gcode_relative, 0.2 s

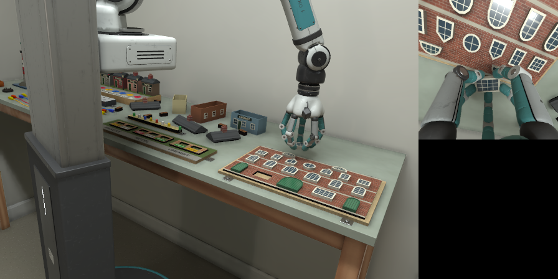R 489 -290 906, 1 0 -100, 31 95 0, 39, tips 0 -25 146, 26 -9 147, 18 25 146, -15 21 147, -32 -10 146. Base. Camera -315 -819 1244, 61 71 -35, 77 -63 6

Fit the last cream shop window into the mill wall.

G91 G1 X-46.2 Y-5.8 Z1.7 A0.4 B0.1 C-6.2 S24.0
